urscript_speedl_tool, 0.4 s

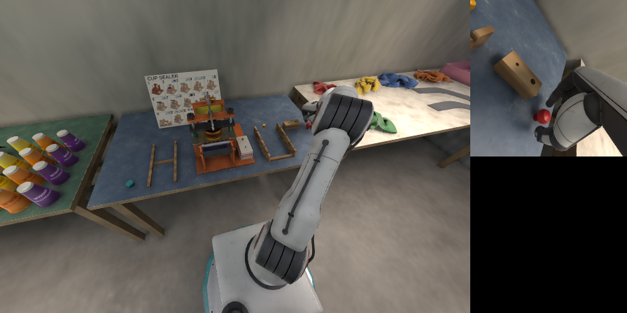R 461 618 784, 32 94 10, -23 -2 97, 29, tips 21 31 177, 21 102 178, 9 61 106, -14 57 94, -30 55 85. Base. Head -15 50. Camera 658, 0 77 64, 100 0 0

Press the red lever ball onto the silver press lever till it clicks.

speedl(in_tool([0.001, 0.001, 0.011, 0.00, 0.00, 0.00]), a=5)
rq_move(199)
set_thumb([0.000, 0.000, 0.000])
set_index([0.000, 0.000, 0.000])
set_middle([0.000, 0.000, 0.000])
set_ring([0.000, 0.000, 0.000])
set_little([0.000, 0.000, 0.000])
set_base([0.000, 0.000, 0.000])
set_head([0.00, 0.00])
